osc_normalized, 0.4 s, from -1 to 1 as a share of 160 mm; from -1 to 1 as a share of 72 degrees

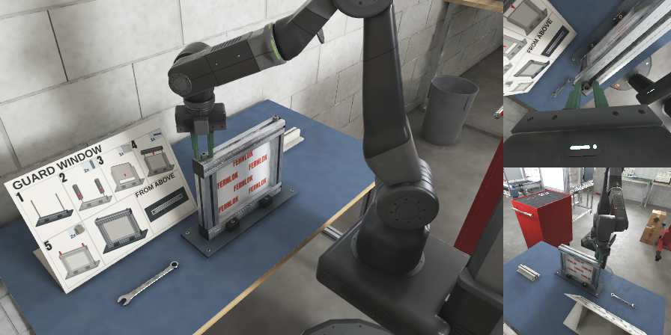R 484 184 1049, -1 0 -100, -63 -77 1, 22. Base. Camera -149 688 1608, 55 -58 -60, -72 -69 1

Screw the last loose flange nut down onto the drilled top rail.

[0.001, 0.000, -0.001, 0.003, -0.001, 0.353, 1.00, 0.000, 0.000, 0.000]
